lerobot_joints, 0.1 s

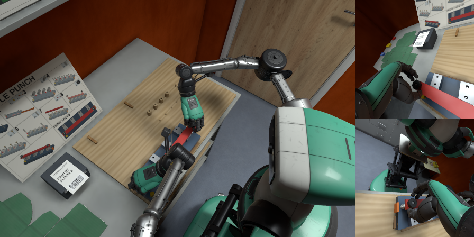R joints 112 45 -100 94 136 -95 -100, 423 -141 964, -1 1 -100, -86 52 1, 35, tips 16 22 124, 24 72 125, 6 71 125, -10 40 66, -22 39 60. L joints 130 45 -113 130 77 -100 130, 428 166 963, 1 0 -100, -65 -76 -1, 34, tips 15 -22 125, 24 -71 126, 6 -71 125, -10 -40 66, -22 -39 59. Torso joints 207. Base. Camera 228 393 1813, 25 -50 -83, -83 -55 8
{"right_j1.pos": 112.2, "right_j2.pos": 45.5, "right_j3.pos": -100.4, "right_j4.pos": 94.4, "right_j5.pos": 135.7, "right_j6.pos": -94.6, "right_j7.pos": -100.1, "right_grip.pos": 36, "right_thumb_x.pos": 15.5, "right_thumb_y.pos": 21.9, "right_thumb_z.pos": 123.8, "right_index_x.pos": 24.2, "right_index_y.pos": 71.5, "right_index_z.pos": 125.1, "right_middle_x.pos": 6.4, "right_middle_y.pos": 71.5, "right_middle_z.pos": 125.2, "right_ring_x.pos": -9.8, "right_ring_y.pos": 40.3, "right_ring_z.pos": 65.9, "right_little_x.pos": -21.6, "right_little_y.pos": 39.4, "right_little_z.pos": 59.5, "left_j1.pos": 130.2, "left_j2.pos": 44.7, "left_j3.pos": -112.6, "left_j4.pos": 130.5, "left_j5.pos": 77.4, "left_j6.pos": -100.3, "left_j7.pos": 130.3, "left_grip.pos": 36, "left_thumb_x.pos": 15.2, "left_thumb_y.pos": -21.9, "left_thumb_z.pos": 124.6, "left_index_x.pos": 23.6, "left_index_y.pos": -71.0, "left_index_z.pos": 125.5, "left_middle_x.pos": 5.8, "left_middle_y.pos": -71.1, "left_middle_z.pos": 125.4, "left_ring_x.pos": -9.9, "left_ring_y.pos": -40.1, "left_ring_z.pos": 65.8, "left_little_x.pos": -21.6, "left_little_y.pos": -38.8, "left_little_z.pos": 59.4, "t1.pos": 206.9, "forward.pos": 0.0, "left.pos": 0.0, "turn_left.pos": 0.0}

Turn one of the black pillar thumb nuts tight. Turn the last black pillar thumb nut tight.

{"right_j1.pos": 113.2, "right_j2.pos": 36.4, "right_j3.pos": -101.9, "right_j4.pos": 90.3, "right_j5.pos": 131.7, "right_j6.pos": -107.5, "right_j7.pos": -122.0, "right_grip.pos": 36, "right_thumb_x.pos": 15.5, "right_thumb_y.pos": 21.2, "right_thumb_z.pos": 124.3, "right_index_x.pos": 23.8, "right_index_y.pos": 71.9, "right_index_z.pos": 125.2, "right_middle_x.pos": 6.5, "right_middle_y.pos": 71.9, "right_middle_z.pos": 125.3, "right_ring_x.pos": -9.8, "right_ring_y.pos": 40.3, "right_ring_z.pos": 66.1, "right_little_x.pos": -21.4, "right_little_y.pos": 39.4, "right_little_z.pos": 59.5, "left_j1.pos": 133.1, "left_j2.pos": 36.1, "left_j3.pos": -116.5, "left_j4.pos": 122.1, "left_j5.pos": 90.6, "left_j6.pos": -103.9, "left_j7.pos": 147.7, "left_grip.pos": 36, "left_thumb_x.pos": 15.3, "left_thumb_y.pos": -21.8, "left_thumb_z.pos": 124.6, "left_index_x.pos": 23.6, "left_index_y.pos": -71.1, "left_index_z.pos": 125.5, "left_middle_x.pos": 5.8, "left_middle_y.pos": -70.7, "left_middle_z.pos": 125.4, "left_ring_x.pos": -9.9, "left_ring_y.pos": -40.2, "left_ring_z.pos": 65.5, "left_little_x.pos": -21.1, "left_little_y.pos": -39.2, "left_little_z.pos": 59.1, "t1.pos": 207.0, "forward.pos": 0.0, "left.pos": 0.1, "turn_left.pos": 0.0}
